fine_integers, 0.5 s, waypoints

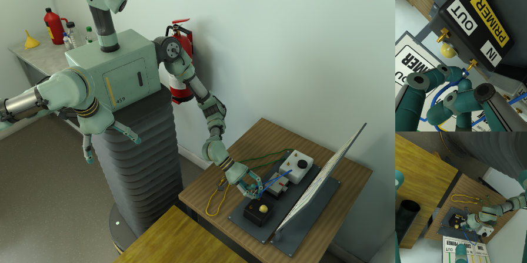R 338 -186 1277, -15 22 -96, -20 95 25, 142, tips 0 -82 147, 71 41 147, -71 41 147. L 586 216 893, 85 20 -49, -52 10 -85, 16, tips 0 -29 102, 8 -2 144, -10 0 144. Base. Camera 1003 -361 1890, -58 43 -69, 63 78 -4
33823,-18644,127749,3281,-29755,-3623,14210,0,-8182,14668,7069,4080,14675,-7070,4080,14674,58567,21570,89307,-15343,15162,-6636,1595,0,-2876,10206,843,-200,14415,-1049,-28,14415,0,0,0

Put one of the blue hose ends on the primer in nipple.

33832,-18644,127737,3278,-29751,-3598,14210,0,-8180,14669,7068,4079,14675,-7068,4079,14675,58502,21573,88695,-15340,15165,-6631,110,0,-2867,10213,-485,155,13682,315,-213,13807,-12,-23,0
